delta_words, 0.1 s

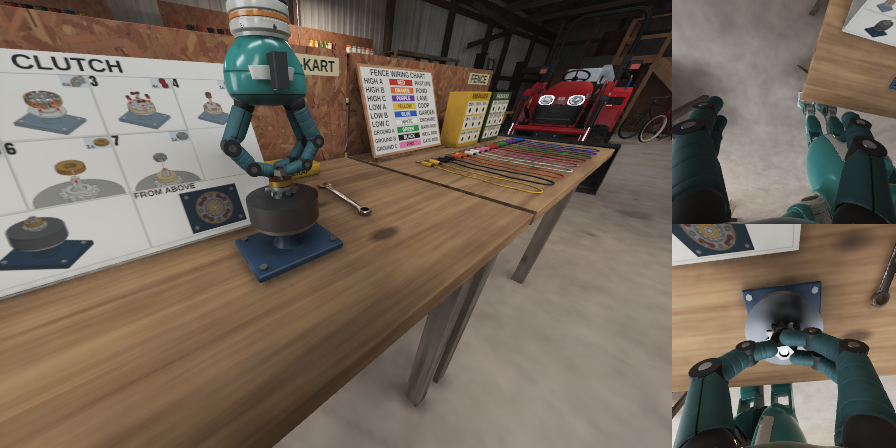R -78 95 302, 0 100 0, 83 0 55, 6, tips 0 -14 130, 12 4 130, -12 12 130. L -489 -214 -111, 0 100 1, 70 0 72, 126, tips 0 75 145, 12 -74 147, -12 -74 147. Base. Head -46 30. Camera 213, 0 50 87, 100 0 0

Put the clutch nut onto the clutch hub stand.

R right 0 tipaway 0 close 6t500505497i500500500m500493497 L right 0 B500500500
